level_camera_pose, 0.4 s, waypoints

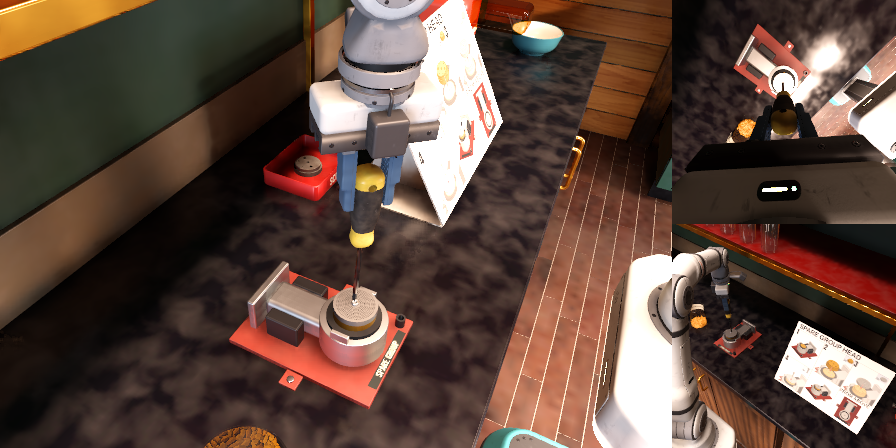R 39 322 425, -1 100 5, 96 0 26, 31. Base. Camera 1506, 2 65 76, 100 -2 0
R510580356499600505596500526031 B500500500

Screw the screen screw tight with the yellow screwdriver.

R510582356499600505596500529000
